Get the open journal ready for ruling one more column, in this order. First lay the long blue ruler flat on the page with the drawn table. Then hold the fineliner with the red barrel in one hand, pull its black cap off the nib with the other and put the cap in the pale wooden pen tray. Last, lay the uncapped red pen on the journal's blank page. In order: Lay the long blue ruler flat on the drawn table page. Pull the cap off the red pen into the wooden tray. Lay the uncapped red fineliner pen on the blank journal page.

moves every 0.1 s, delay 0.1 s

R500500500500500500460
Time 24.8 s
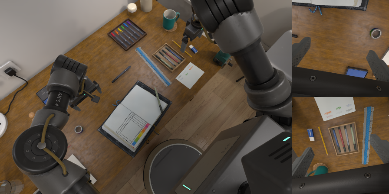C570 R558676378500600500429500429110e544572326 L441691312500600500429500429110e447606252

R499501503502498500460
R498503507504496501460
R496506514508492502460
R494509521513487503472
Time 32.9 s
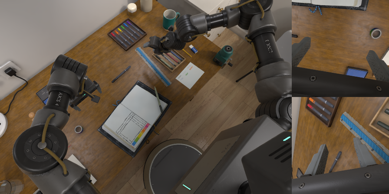C570 R509704391452579538586551504051e600624373 L441691312500600500429500429110e447607252

R506517491497480478500
R506516491497480479500
R506517491496481480500
R506517490495481481500
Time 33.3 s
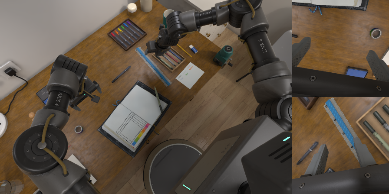C570 R512712387472593522592520532051e586619372 L441691312500600500429500429110e447607252

R507517490493482482500
R506516491493483484500
R505513493494486487500
R504510494495489490500
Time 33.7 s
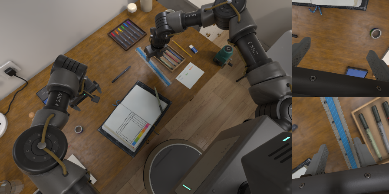C570 R514719383491599508585504553051e574620368 L441691312500600500429500429110e447607252

R504506496496492493500
R502504497498494496500
R501502498499497498500
hold
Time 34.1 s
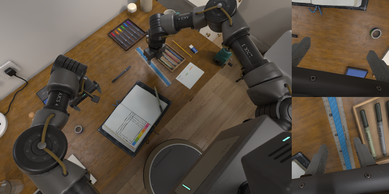C570 R515721382497600503580500561051e569621367 L441691312500600500429500429110e447607252

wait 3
R500500500
R500501500
hold
hold
R500501500
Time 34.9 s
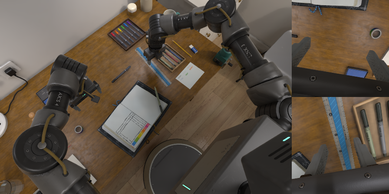C570 R515721382497600503580500560051e569621367 L441691312500600500429500429110e447607252

R500511500
R500523500
R500531500e492518497
R499531501
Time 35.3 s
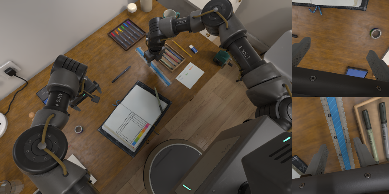C570 R515729382497600503580500560051e567626366 L441691312500600500429500429110e447607252

R500526501
R500517500
R500508500
hold
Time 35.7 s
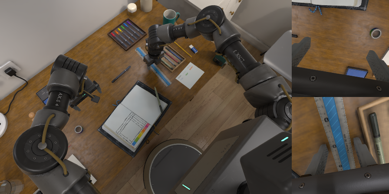C570 R515736382497600503580500560051e565631365 L441691311500600500429500429110e447607252

R501504500500500500460
R501504500500500500460
R501504500500500500460
hold
hold
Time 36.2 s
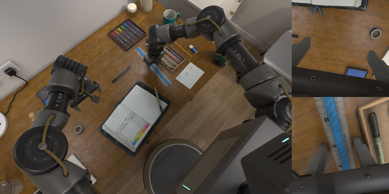C570 R515736382497600504580500560051e565631365 L441691311500600500429500429110e447607252

hold
R501504500500500499460
R500504499500500499490
R500504499499500500490
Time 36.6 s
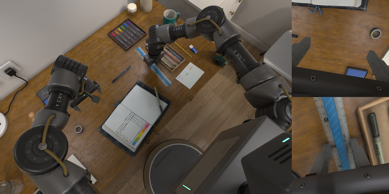C570 R515736382498600504580500560039e565631365 L441691311500600500429500429110e447607252

R500505499499500500490
hold
hold
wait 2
R500493499
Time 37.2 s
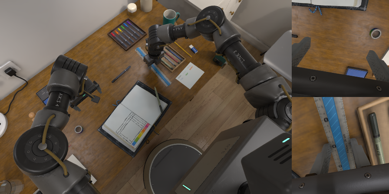C570 R515736382498600503580500560039e565631365 L441691311500600500429500429110e447607252

R500481498
R496467491500499500500
R492460478500497500500 L501499499501500499460
R488466465500496500500 L505498501503501496460
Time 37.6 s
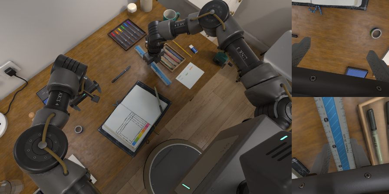C570 R514727380497600503579500561039e567626366 L441691312500600500429500429110e447607252

R484478455500496499500 L509498505504502491460
R481490450500495499500 L511499507505503488460
R480494448500495500500e477493488 L512499508506503488460
R481497448499495500500e476495487 L511499507507502488460
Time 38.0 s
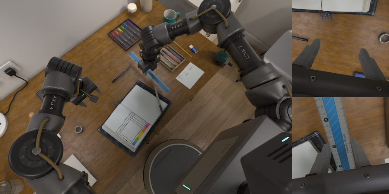C570 R506719359498600504574499567039e560618362 L445691314515599507428516432061e443609249

R481496446499495500500e474497485 L512497507507502488465
R481498447500495500500e470500481 L512498506507503488500
R481498448500496500500 L512498507507503487500
R481498448499495500500 L511498507507503487500
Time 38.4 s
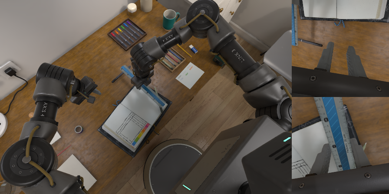C570 R498717336497600503570500572039e548618355 L450690317533593516430535438026e439613245

R481497448499495500500 L511497507507502488500
R481497447500495500500 L512496507507502488500
R481497448500495500500 L512497506507502488500
R481499448500495500500 L511497507508502488500
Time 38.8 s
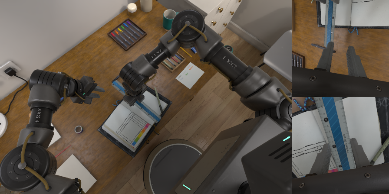C570 R490716315497600503564500577039e536619344 L455688320549584523436553444026e436618242

R482501449500496500500 L511497507508502488500
R483508452500496500500e472506464 L511496507508502488500
R485515457500496500500 L512496507508502489500
R491520474500497500500 L511496507507502489500
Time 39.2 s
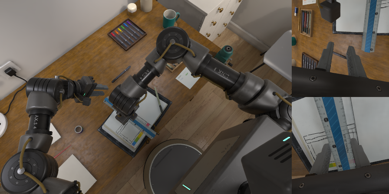C570 R482719295497600503559499580039e524621329 L460687323563572530444568453026e433625240

R496521490 L509497506506502490500
R499513500 L506498504504501494500
R500505501
R501500500 L501499500
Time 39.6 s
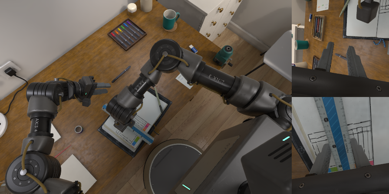C570 R481725292497600502559500581039e522626327 L462686325570564533450576458026e433629239

hold
hold
hold
R500500501
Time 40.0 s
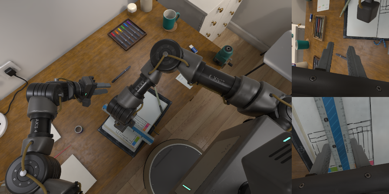C570 R481725292497600502559500581039e522626327 L462686325570564533450576458026e433629239

hold
hold
hold
R501508501
R501517501
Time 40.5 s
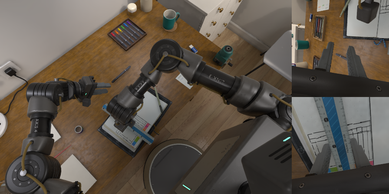C570 R481726292497600502559500581039e522627327 L462686325570564533450576458026e433629239

R500519500
R500515499500500501514
R500508499
hold
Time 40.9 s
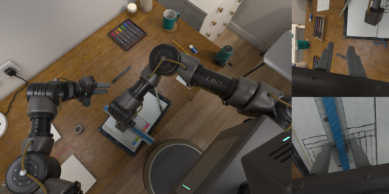C570 R481733292497600502559500581041e522632326 L462686325570564533450576458026e433629239

hold
hold
hold
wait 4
R500488499
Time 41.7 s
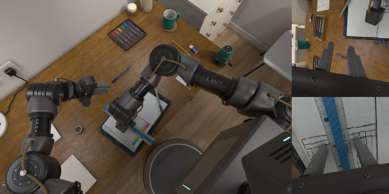C570 R481733292497600502558500581053e522632326 L462686325570564533450576458026e433629239

R501476501500500500462
R505465511
R511462523500501499500
R517470537500502499500
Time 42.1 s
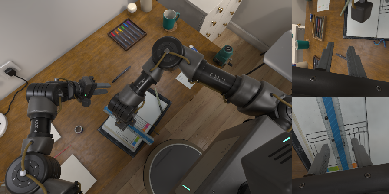C570 R483722295496600503559500581036e523626329 L462686324570564533450576458026e433629239

R521483546e529482536
R523493551500502500500e532487536
R524498553500502500500
R524500552499502500500
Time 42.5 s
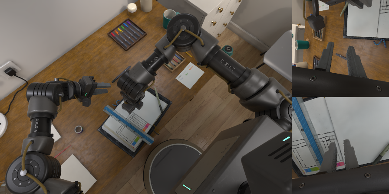C570 R493715317497600503561500579015e538617346 L462686325570564533450576458026e433629239

R524500552500502499500
R523500552500502499500
R523500552500502500500
R524500552500502500500
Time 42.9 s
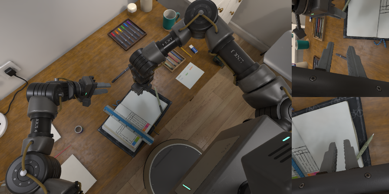C570 R501716336498600502563500578015e549616355 L462686325570564533450576458026e433629239

R523500552500502500500e532496518
R523500553
R523500552500502500500
R524501551
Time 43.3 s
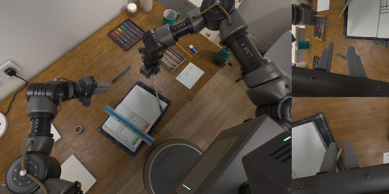C570 R512716361497600502565500576015e567615365 L462686325570564533450576458026e433629239

R524500552500502500500 L500500500
R523500553501502500500
R523500552501502500500e519507507
R523501551500502499500e516509506
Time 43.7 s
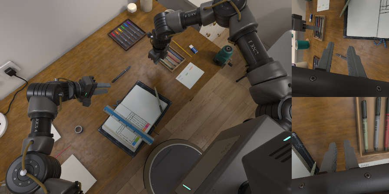C570 R522716382497600502567500574015e577617369 L462686325570564533450576458026e433629239

R523502551500502500500e513512505
R522506550501502500500e507514503
R521511545e502517502
R514516530500501500500e497516501
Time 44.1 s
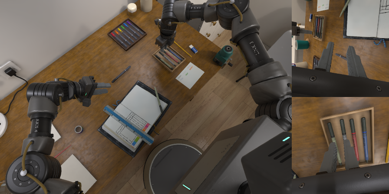C570 R532718403498600502569500572015e580623370 L462686325570564533450576458026e433629239

R506518514500501500500
R501513503
R499504500
hold
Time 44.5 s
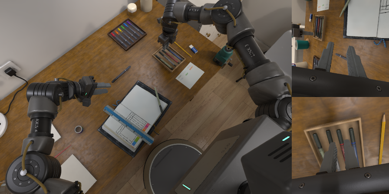C570 R533723407498600502570500572015e578627370 L462686325570564533450576458026e433629239

hold
R500509500
R500518500
R500522500
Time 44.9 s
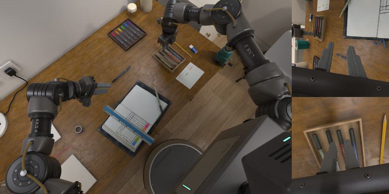C570 R533726406498600502570500572015e578628370 L462686325570564533450576458026e433629239

R499520501501500500500
R500517500
R500512500
R500506500
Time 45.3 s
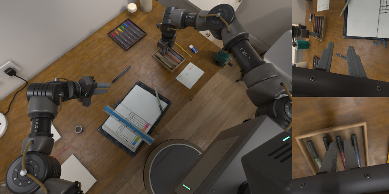C570 R533734407498600502570500572015e576634369 L462686325570564533450576458026e433629239

R500502500
hold
R500500500500500500485
hold
hold
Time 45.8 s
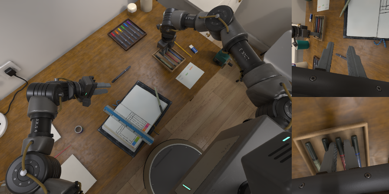C570 R533735407498600502570500572015e576635369 L462686325570564533450576458026e433629239

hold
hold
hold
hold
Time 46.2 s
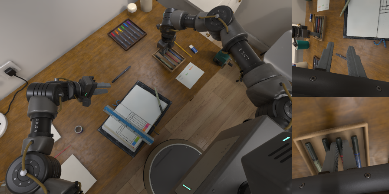C570 R533735407498600502570500572010e576635369 L462686325570564533450576458026e433629239

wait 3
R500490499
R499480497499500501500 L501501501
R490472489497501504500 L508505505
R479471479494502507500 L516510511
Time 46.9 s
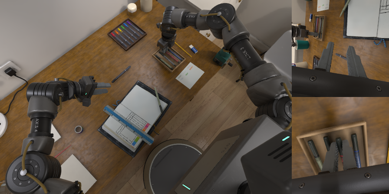C570 R533730406497600502570501572011e578630370 L463686325570564533450576458026e433630240

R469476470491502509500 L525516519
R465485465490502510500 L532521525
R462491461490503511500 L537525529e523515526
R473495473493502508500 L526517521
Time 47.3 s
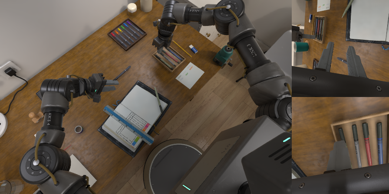C570 R520721393484598491571518568000e581628371 L474694333570564533450576458026e441635249

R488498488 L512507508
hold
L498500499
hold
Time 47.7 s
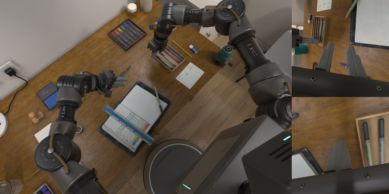C570 R514720388479597487570525567000e580629371 L479697337570564533450576458026e443636251

hold
hold
R507499507501499498515
R515498515502499495500
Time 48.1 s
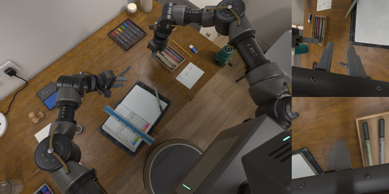C570 R515720388479597486570525567000e580628371 L479697337570564533450576458026e443637251

R524498526504498492500
R530498533505497489500
R533500537506497488500
R531503534505497489500
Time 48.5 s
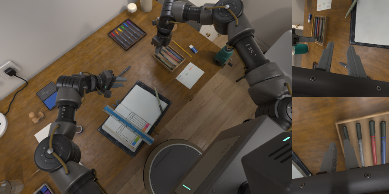C570 R525720400491599491570512570015e576626369 L479697337570564533450576458026e443636251

R523509524504497491500
R511512512503498493500
R505510504e489513497
Re498507498
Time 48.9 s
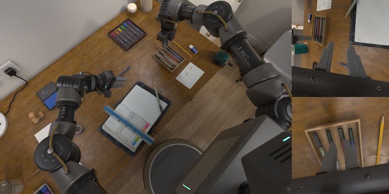C570 R533723408503600496569501573015e569631367 L479697337570564533450576458026e443636251

hold
hold
R500508499
R499517499
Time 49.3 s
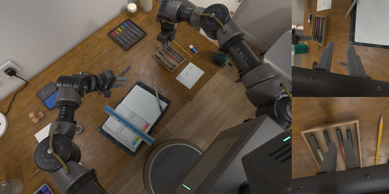C570 R534724409503600497569500573015e569632367 L479697337570564533450576458026e443636251

R500522499
R500521499
R500516499
R500512499
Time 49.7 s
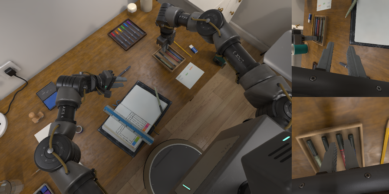C570 R534732408504600496569500573015e567638366 L479697337570564533450576458026e443636251

R500506500
R500503500
hold
R500500500500500500485
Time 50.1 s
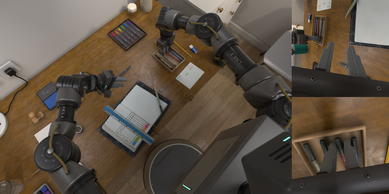C570 R534735408504600496569500573015e567639365 L479697337570564533450576458026e443636251

hold
hold
hold
hold
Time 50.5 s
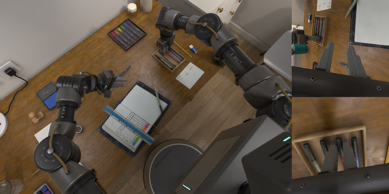C570 R534735408504600496569500573010e566639365 L479697337570564533450576458026e443636251

hold
R500490500
R499480498
R493473489497502504500
R486473477493504509500 L502500500
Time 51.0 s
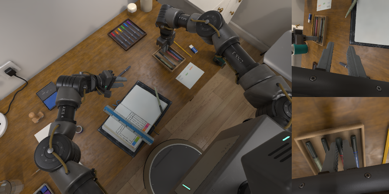C570 R533730407503600496569501573010e570634367 L479697337570564533450576458026e443636251

R479477468490504512500 L509503503500500501500
R476484462489504513500 L519506507500500502500
R474490460488505513500 L530510512499500504500
R474492460488505513500 L538513515499500506500
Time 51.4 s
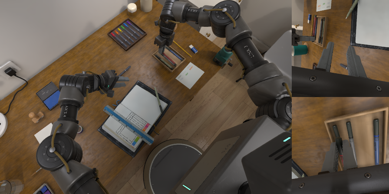C570 R524721394486598484571521567010e582631371 L484699339568565533449575458026e446638254

R474494458488505513500 L544515517499500506500
R475494458488505513500 L545516517499500506500
R475494459488505513500 L543517516499500506500
R476494462488504512500 L538517515499499506500
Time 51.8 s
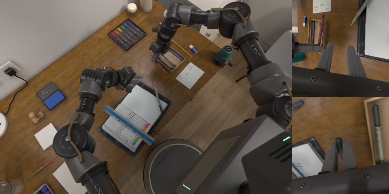C570 R515719379470591472570541558010e588635372 L499704345563571532443570457026e454640261

R480496470491503509500 L528515512499499505500
R485497478494502506500 L518513508
R493499488496501503500 L507508504500500502500
hold
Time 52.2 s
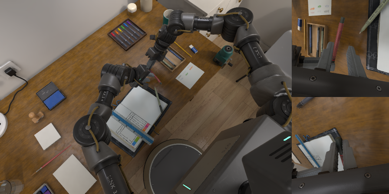C570 R507717367457582463566557549010e593640372 L512711350558575531439566456026e464643268

R500500499
hold
L501501500500500500494
L506506502500500499500
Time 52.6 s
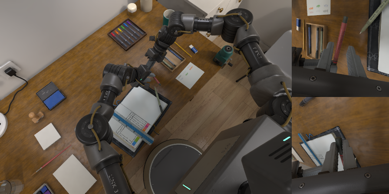C570 R506717366456581461566558547010e593641372 L512712351558576531438565456026e465643268

L511512505
L512513506
L509510505
L505505503
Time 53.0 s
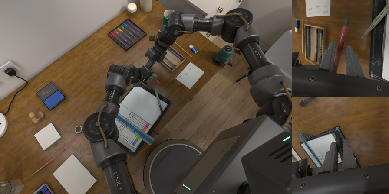C570 R506717366456581461566558547010e593641372 L517716353558575531439566456020e471646270

L501502501
hold
L500500499500500500480
hold
hold
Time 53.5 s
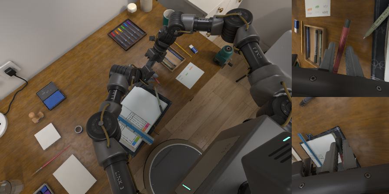C570 R506717366456581461566558547010e593641372 L517717353558575531439566456020e471647271

hold
hold
hold
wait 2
R496500505
